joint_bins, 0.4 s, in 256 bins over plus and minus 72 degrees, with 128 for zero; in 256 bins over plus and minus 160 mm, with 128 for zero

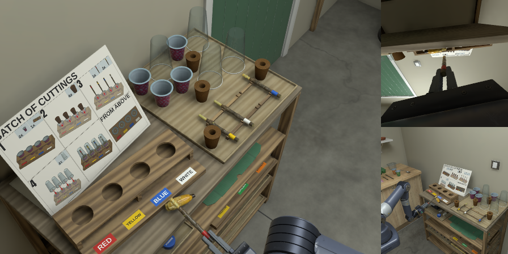R joints -27 81 96 24 -100 168, 582 166 24, 98 5 22, -1 98 -18, 12. Torso joints 492. Base. Camera 273 550 1139, 43 -43 -79, -70 -71 1

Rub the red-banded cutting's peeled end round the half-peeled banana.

126 123 131 132 131 124 0 128 128 128 128
